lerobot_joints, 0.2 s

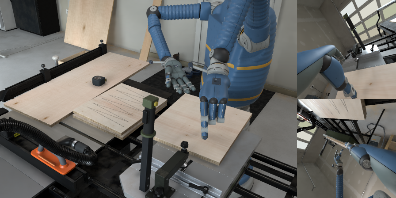R joints 89 17 54 113 82 -46 -2, 438 240 278, 1 65 76, -14 76 -64, 46, tips 93 165 119, 47 229 154, 8 245 162, -30 231 155. L joints 164 20 -40 126 -133 -33 151, 456 806 245, 12 28 -95, -32 -89 -31, 100, tips 27 9 198, 27 -163 199, 11 -70 120, -19 -65 106. Torso joints 294. Camera 841 1773 962, -14 -85 -50, -99 15 1
{"right_j1.pos": 89.5, "right_j2.pos": 17.4, "right_j3.pos": 54.2, "right_j4.pos": 113.3, "right_j5.pos": 82.2, "right_j6.pos": -46.0, "right_j7.pos": -2.0, "right_grip.pos": 30, "right_thumb_x.pos": 92.9, "right_thumb_y.pos": 165.3, "right_thumb_z.pos": 118.6, "right_index_x.pos": 46.8, "right_index_y.pos": 229.1, "right_index_z.pos": 153.9, "right_middle_x.pos": 8.1, "right_middle_y.pos": 244.5, "right_middle_z.pos": 162.1, "right_ring_x.pos": -30.4, "right_ring_y.pos": 230.7, "right_ring_z.pos": 155.1, "left_j1.pos": 164.4, "left_j2.pos": 19.6, "left_j3.pos": -40.0, "left_j4.pos": 125.6, "left_j5.pos": -133.4, "left_j6.pos": -32.9, "left_j7.pos": 151.2, "left_grip.pos": 65, "left_thumb_x.pos": 27.0, "left_thumb_y.pos": 9.2, "left_thumb_z.pos": 198.2, "left_index_x.pos": 26.7, "left_index_y.pos": -162.7, "left_index_z.pos": 198.7, "left_middle_x.pos": 10.7, "left_middle_y.pos": -70.2, "left_middle_z.pos": 119.7, "left_ring_x.pos": -18.6, "left_ring_y.pos": -64.6, "left_ring_z.pos": 106.5, "t1.pos": 294.2}

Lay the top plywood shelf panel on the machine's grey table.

{"right_j1.pos": 89.1, "right_j2.pos": 15.5, "right_j3.pos": 55.2, "right_j4.pos": 112.0, "right_j5.pos": 83.8, "right_j6.pos": -44.9, "right_j7.pos": -2.5, "right_grip.pos": 29, "right_thumb_x.pos": 92.4, "right_thumb_y.pos": 165.1, "right_thumb_z.pos": 118.6, "right_index_x.pos": 46.8, "right_index_y.pos": 229.2, "right_index_z.pos": 153.9, "right_middle_x.pos": 8.1, "right_middle_y.pos": 244.1, "right_middle_z.pos": 162.8, "right_ring_x.pos": -30.4, "right_ring_y.pos": 231.0, "right_ring_z.pos": 155.4, "left_j1.pos": 160.2, "left_j2.pos": 15.8, "left_j3.pos": -39.4, "left_j4.pos": 122.4, "left_j5.pos": -121.6, "left_j6.pos": -30.9, "left_j7.pos": 151.9, "left_grip.pos": 55, "left_thumb_x.pos": 27.0, "left_thumb_y.pos": -1.8, "left_thumb_z.pos": 198.2, "left_index_x.pos": 26.7, "left_index_y.pos": -150.7, "left_index_z.pos": 199.8, "left_middle_x.pos": 10.9, "left_middle_y.pos": -70.3, "left_middle_z.pos": 119.8, "left_ring_x.pos": -18.3, "left_ring_y.pos": -64.7, "left_ring_z.pos": 106.9, "t1.pos": 294.6}
